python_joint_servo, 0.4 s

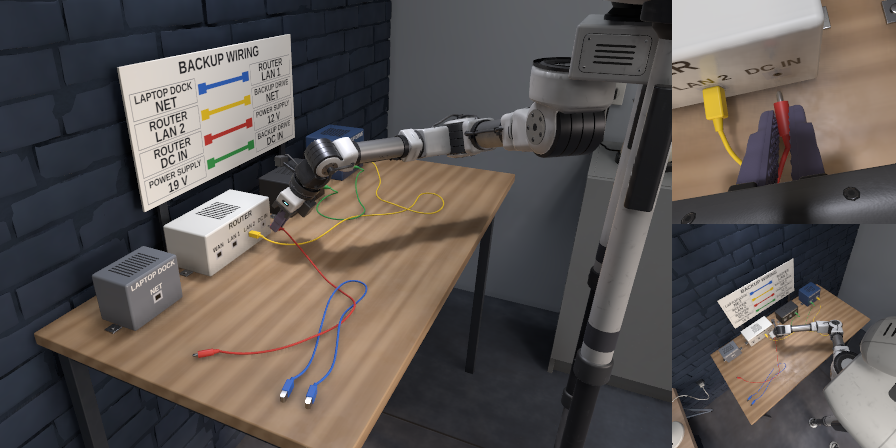R joints 52 71 -94 109 -138 73 60, 829 37 49, 57 1 -82, 1 -100 -1, 10. Torso joints 667. Base. Camera 175 995 597, 42 -80 -43, -89 -46 -1
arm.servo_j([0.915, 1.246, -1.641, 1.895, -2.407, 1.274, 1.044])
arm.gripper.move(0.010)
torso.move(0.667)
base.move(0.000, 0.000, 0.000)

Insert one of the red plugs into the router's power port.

arm.servo_j([0.905, 1.258, -1.642, 1.879, -2.396, 1.263, 1.042])
arm.gripper.move(0.000)
torso.move(0.666)
